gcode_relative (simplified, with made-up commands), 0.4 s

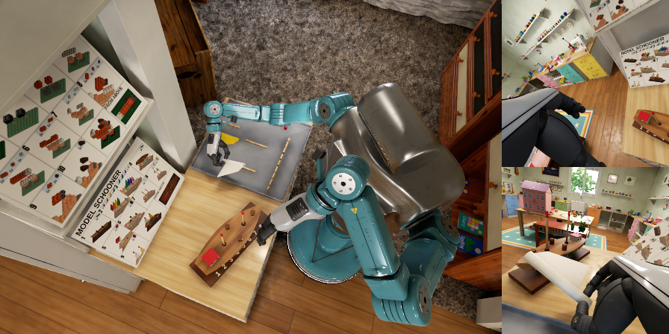R 437 -377 136, -25 47 -85, 83 56 6, 2, tips 18 34 106, 18 57 108, 6 44 63. L 448 70 571, 0 0 -100, -100 0 0, 96, tips 15 12 123, 21 -106 124, 4 -106 125. Base. Camera 610 233 1273, -20 -42 -88, -90 44 0

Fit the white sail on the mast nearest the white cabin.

T1 G91 G1 X4.1 Y65.7 Z26.8 A13.8 B8.4 C-2.2 S0.6
